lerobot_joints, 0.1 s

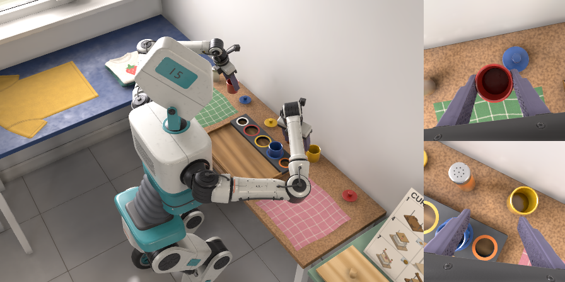R joints 82 33 -64 97 -107 96 -142, 548 -125 100, 31 13 -94, 35 -94 -1, 82. L joints 113 64 -107 100 -92 76 -143, 538 356 89, 34 1 -94, 0 -100 -1, 56. Torso joints 217. Base. Camera -419 -1141 1512, 34 61 -71, 86 -51 -3
{"right_j1.pos": 82.1, "right_j2.pos": 32.8, "right_j3.pos": -64.3, "right_j4.pos": 97.1, "right_j5.pos": -106.8, "right_j6.pos": 96.4, "right_j7.pos": -141.8, "right_grip.pos": 64, "left_j1.pos": 113.0, "left_j2.pos": 63.9, "left_j3.pos": -106.5, "left_j4.pos": 100.5, "left_j5.pos": -91.7, "left_j6.pos": 76.3, "left_j7.pos": -143.3, "left_grip.pos": 44, "t1.pos": 216.7, "forward.pos": 0.0, "left.pos": 0.0, "turn_left.pos": 0.0}

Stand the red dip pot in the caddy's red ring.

{"right_j1.pos": 82.9, "right_j2.pos": 32.7, "right_j3.pos": -64.8, "right_j4.pos": 90.1, "right_j5.pos": -109.1, "right_j6.pos": 95.7, "right_j7.pos": -142.2, "right_grip.pos": 64, "left_j1.pos": 113.5, "left_j2.pos": 61.0, "left_j3.pos": -106.7, "left_j4.pos": 105.0, "left_j5.pos": -90.4, "left_j6.pos": 75.2, "left_j7.pos": -141.2, "left_grip.pos": 36, "t1.pos": 217.0, "forward.pos": -0.1, "left.pos": 0.0, "turn_left.pos": 0.0}
